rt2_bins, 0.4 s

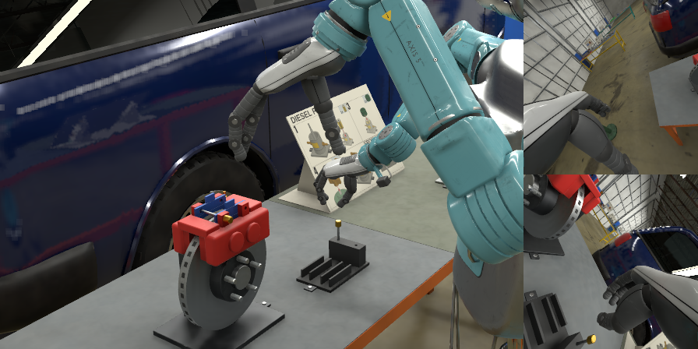R 360 -454 191, 18 -27 -95, 95 -21 24, 24, tips 14 27 124, 24 67 126, 6 66 125. L 420 342 608, 0 0 -100, -100 0 0, 96, tips 15 12 123, 21 -106 124, 4 -106 125. Base. Camera 377 1236 923, 8 -93 -36, -100 -7 -4

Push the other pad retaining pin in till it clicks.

0 119 94 117 169 155 105 191 128 128 128 128 128 128 128 128 128 128 128 128 128 128 128 0 128 128 128 128 128 128 128 128 128 128 128 128
